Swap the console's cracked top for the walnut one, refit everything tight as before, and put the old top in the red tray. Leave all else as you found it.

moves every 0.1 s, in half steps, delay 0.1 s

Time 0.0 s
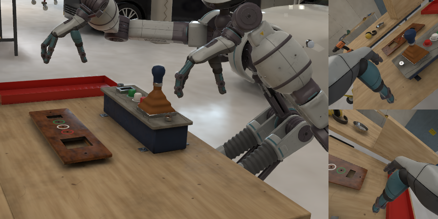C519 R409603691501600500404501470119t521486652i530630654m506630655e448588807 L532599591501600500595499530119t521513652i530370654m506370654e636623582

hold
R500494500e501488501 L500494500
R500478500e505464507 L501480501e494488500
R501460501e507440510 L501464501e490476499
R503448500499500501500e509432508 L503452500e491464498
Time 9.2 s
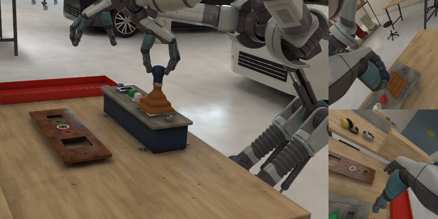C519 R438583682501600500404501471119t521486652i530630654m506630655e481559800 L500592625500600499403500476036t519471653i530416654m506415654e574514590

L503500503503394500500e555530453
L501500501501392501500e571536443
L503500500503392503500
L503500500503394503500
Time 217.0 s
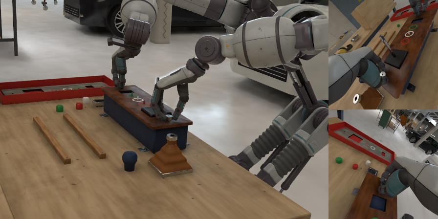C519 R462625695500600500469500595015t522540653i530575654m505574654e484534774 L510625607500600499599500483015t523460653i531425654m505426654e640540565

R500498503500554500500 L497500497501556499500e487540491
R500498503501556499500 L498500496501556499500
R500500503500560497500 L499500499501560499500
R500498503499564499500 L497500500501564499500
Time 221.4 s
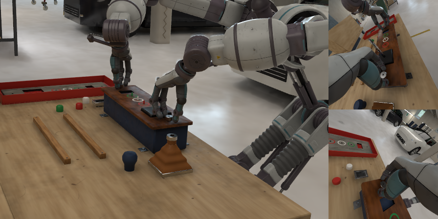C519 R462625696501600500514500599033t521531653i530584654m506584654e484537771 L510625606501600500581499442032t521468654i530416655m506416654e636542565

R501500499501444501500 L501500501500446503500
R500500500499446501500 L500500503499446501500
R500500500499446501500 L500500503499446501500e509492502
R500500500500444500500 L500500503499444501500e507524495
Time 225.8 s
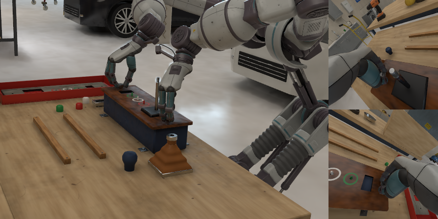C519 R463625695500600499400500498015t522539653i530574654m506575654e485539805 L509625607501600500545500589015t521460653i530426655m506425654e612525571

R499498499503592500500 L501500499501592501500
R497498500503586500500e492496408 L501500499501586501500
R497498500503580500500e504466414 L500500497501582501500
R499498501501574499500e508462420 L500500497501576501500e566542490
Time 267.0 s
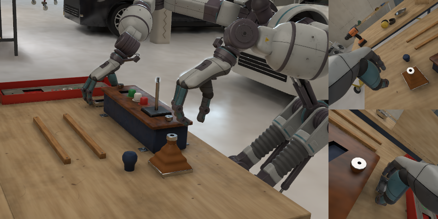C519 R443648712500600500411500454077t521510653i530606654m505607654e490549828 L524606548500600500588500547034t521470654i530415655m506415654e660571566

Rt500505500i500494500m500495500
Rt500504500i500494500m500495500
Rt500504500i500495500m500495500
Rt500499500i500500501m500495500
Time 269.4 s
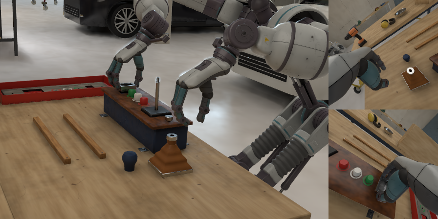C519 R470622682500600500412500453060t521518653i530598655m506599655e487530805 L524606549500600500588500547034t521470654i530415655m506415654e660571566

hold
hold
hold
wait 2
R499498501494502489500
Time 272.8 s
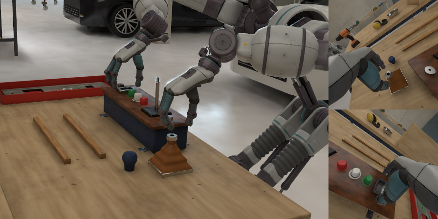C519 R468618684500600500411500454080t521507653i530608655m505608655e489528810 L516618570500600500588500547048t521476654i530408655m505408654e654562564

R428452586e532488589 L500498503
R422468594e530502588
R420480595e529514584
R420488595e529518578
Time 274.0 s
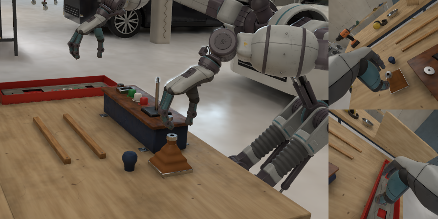C519 R423607738500600499412500453079t521508653i530608655m505608655e504539850 L516617570500600500588500547048t521476654i530408655m505408654e654562564

R501500499
R500500500
hold
hold
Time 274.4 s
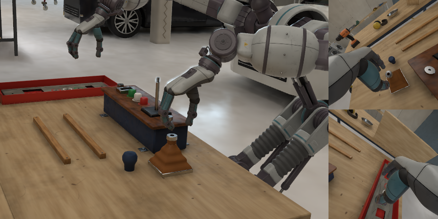C519 R423606738500600500412500453079t521508653i530608655m505608655e504539850 L516617570500600500588500547048t521476654i530408655m505408654e654562564

hold
hold
hold
L485516502500502500500
L472532504500506500500e472476495
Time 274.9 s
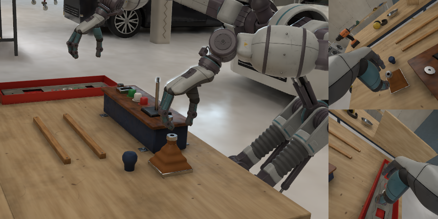C519 R423606738500600500412500453079t521508653i530608655m505608655e504539850 L515619570500600500588500547048t521476654i530408655m505408654e653560564

L476550505
L489558500
L499548499
L501534501
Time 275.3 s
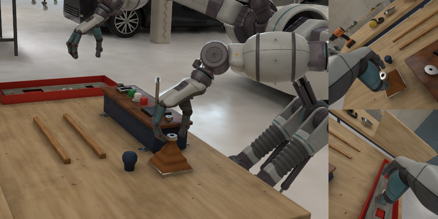C519 R423607738500600500412500453079t521508653i530608655m505608655e504539850 L512629570500600500589500545048t521476654i530408655m505408654e648558564

L501518501
hold
hold
hold
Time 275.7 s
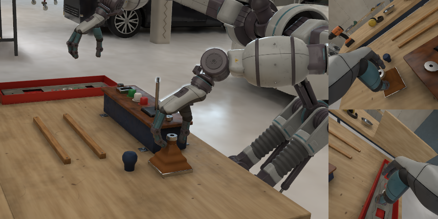C519 R423606738500600500412500453079t521508653i530608655m505608655e504539850 L512632571500600500589500545048t521476654i530408655m505408654e648558563

Lt500497500i500502500m500502500
Lt500494500i500505500m500505500
hold
Lt500495500i500505500m500505500
Lt500495500i500505500m500505500
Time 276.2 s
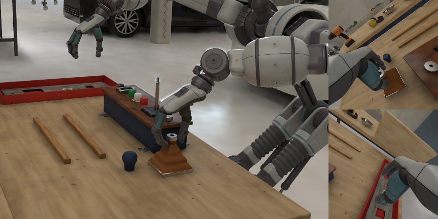C519 R423606738500600500412500453079t521508653i530608655m505608655e504539850 L512632571500600500589500545037t521470654i530413655m506413654e648558563

Lt500495500i500505500m500505500
Lt500495500i500505500m500505500
Lt500495500i500505500m500505500
Lt500495500i500505500m500505500
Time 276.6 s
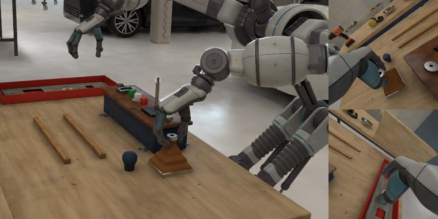C519 R423606738500600500412500453079t521508653i530608655m505608655e504539850 L512632571500600500589500545024t521464654i530420655m506420655e648558563

Lt500500499i500505500m500505500
Li500501500m500505500
Lt500493498i500503499m500501499
Lt501486497i500505498m500501499
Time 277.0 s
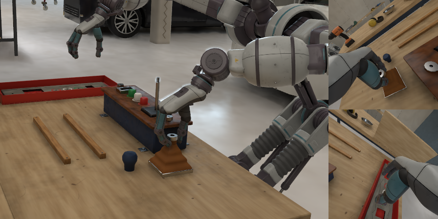C519 R423606738500600500412500453079t521508653i530608655m505608655e504539850 L512632571500600500589500545020t521464653i530423655m505424655e648558563

hold
L500496500t501490498i500506498
L500478500m501503498
L499452501m501504498
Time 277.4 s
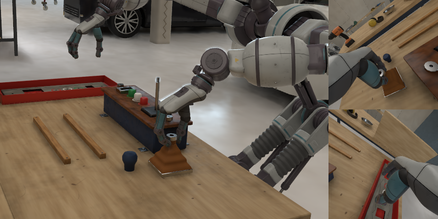C519 R423607738500600500412500453079t521508653i530608655m505608655e504539850 L512630570500600500589500545018t522461653i530423654m506422655e649558564

L497418506t501489497i499507498
L499392510
L496380519499498499500t501487497i499508498
L494378527m500505498
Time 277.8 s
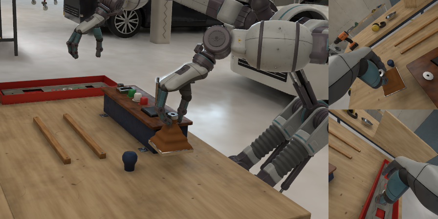C519 R423606738500600500412500453079t521508653i530608655m505608655e504539850 L511609573500600500589500545018t521461653i530423654m506422654e649554564

L490384543
L488390557e473444505
L486400571
L481414586
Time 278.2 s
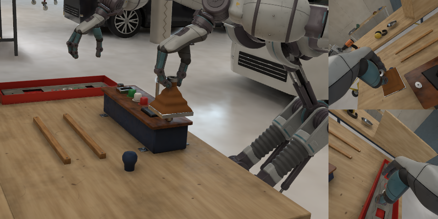C519 R423607738500600500412500453079t521508653i530608655m505608655e504539850 L509585584500600500589500546018t521461653i529423655m506422654e644542565

L477430599500498500500
L476448609
L475464616
L474482617e435424530
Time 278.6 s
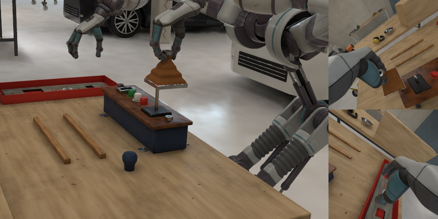C519 R423606738500600500412500453079t521508653i530608655m505608655e504539850 L504573608500600499589500546018t521461653i529423655m506422654e632522570

L476512609e435442527
L478542591e437460524
L487576553503498500500e454490509
L496596516e471520493
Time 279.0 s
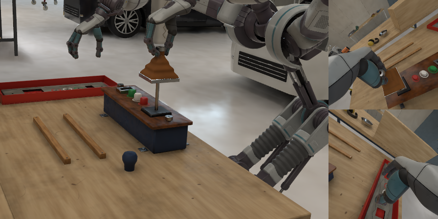C519 R423607738500600500412500453079t521508653i530608655m505608655e504539850 L499581627500600499588500547018t521461653i529423655m506422654e619513575

L501586496
L501560496
L503528500
hold
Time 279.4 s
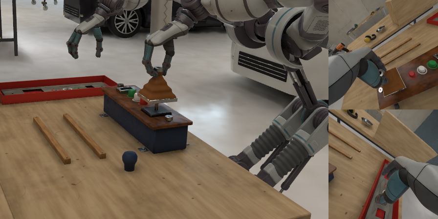C519 R423606738500600500412500453079t521508653i530608655m505608655e504539850 L499595626500600500588499547018t521461653i529423655m506422654e616517574

hold
hold
L499500499
hold
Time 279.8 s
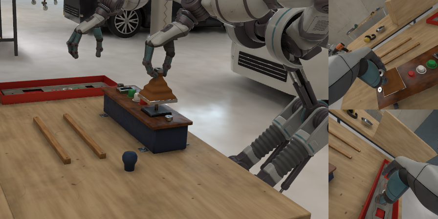C519 R423606738500600500412500453079t521508653i530608655m505608655e504539850 L499595627500600500588500547018t521461653i529423655m506422654e616517573

L499500499
hold
hold
hold
L500508500499498501500
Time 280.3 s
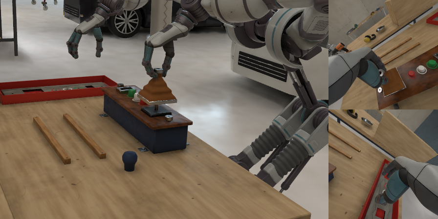C519 R423606738500600500412500453079t521508653i530608655m505608655e504539850 L499595627500600500588500547018t521460653i529423655m506422654e616518573

L500518500499494501500
L501524501
L499528501
L500530500
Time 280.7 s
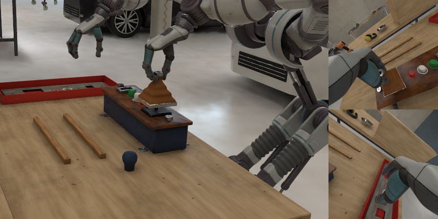C519 R423607738500600500412500453079t521508653i530608655m505608655e504539850 L499599627499600500587501550018t521460653i529423655m506422654e614518573

L500530500
L500528500
L500526500
L500516500
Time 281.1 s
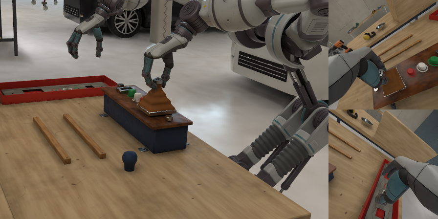C519 R423606738500600500412500453079t521508653i530608655m505608655e504539850 L499606627500600500587501550018t521461653i529423655m506422654e612520573

hold
hold
hold
L500502500t501493498i500504498m500502499
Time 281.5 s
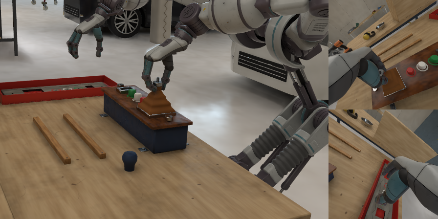C519 R423606738500600500412500453079t521508653i530608655m505608655e504539850 L499607627499600499587501550017t521461653i529424654m506422654e612520573

L499500499t500499500i500500501m500500501
Lt500501500i500499500m500499500
hold
Lt500500499i500499500m500499500
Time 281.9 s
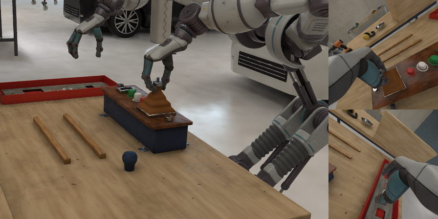C519 R423606738500600500412500453079t521508653i530608655m505608655e504539850 L499607627499600500587501550020t521462654i529423655m506421655e612520573

Lt500501500i500498500m500498500
Lt500505500i500495500m500495500
L500496500t500509500i500492500m500492500
L500474500t500511500i500490500m500490500
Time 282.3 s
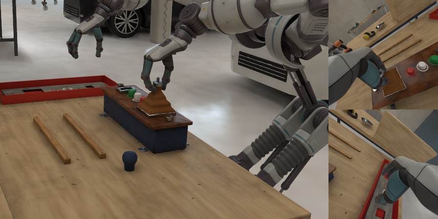C519 R423606738500600500412500453079t521508653i530608655m505608655e504539850 L499607627500600500587501550028t521466653i530419655m506417654e612520573

L500450497t500510500i500489500m500489500e517496499
L498428482t500510500i500489500m500489500e528494499
L493424458t500508500i500492500m500492500
L484448426m500497500
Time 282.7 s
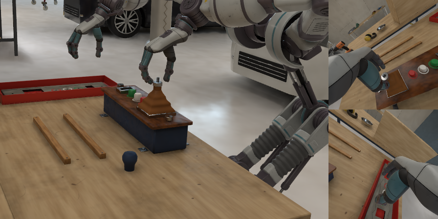C519 R423606738500600500412500453079t521508653i530608655m505608655e504539850 L498595624499600500587501549055t521479653i530405655m506403654e618518573

L479484399501502499500t500502500
L476506388
L476514385
L476522388499500501500
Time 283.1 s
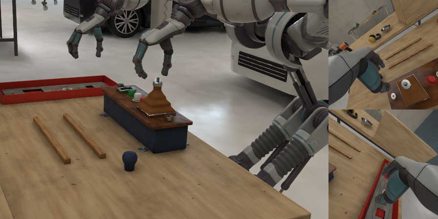C519 R423606738500600500412500453079t521508653i530608655m505608655e504539850 L494591602500600501587499549060t521482653i530402655m506402654e624525570

L477530392e509536487
L479542396499502501500e504538487
L479556402e495532490
L481574414e491530492
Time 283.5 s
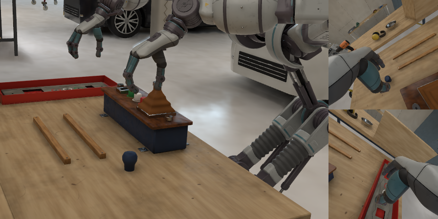C519 R423606738500600500412500453079t521508653i530608655m505608655e504539850 L490597582500600501588499548060t521482653i530402655m506402654e625530568

L483588430
L488598448
L492600465499502501500
L496586483
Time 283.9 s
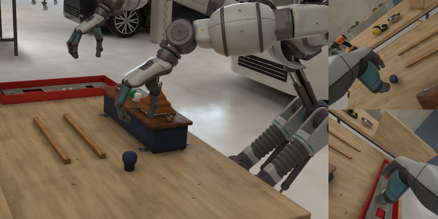C519 R423606738500600500412500453079t521508653i530608655m505608655e504539850 L486618565500600501588499547060t521482653i530402655m506402654e621538566

L498562496
L499532501
hold
hold
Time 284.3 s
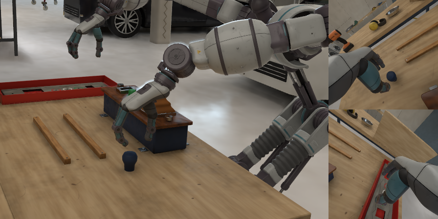C519 R423606738500600500412500453079t521508653i530608655m505608655e504539850 L486629563500600500588500547060t521482653i530402655m506402654e619539566

hold
hold
hold
L501500501
hold
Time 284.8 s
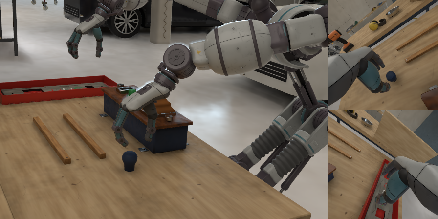C519 R423606738500600500412500453079t521508653i530608655m505608655e504539850 L486629563500600500588500547060t521482653i530402655m506402654e619539566

hold
hold
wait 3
L487516505
L476534508
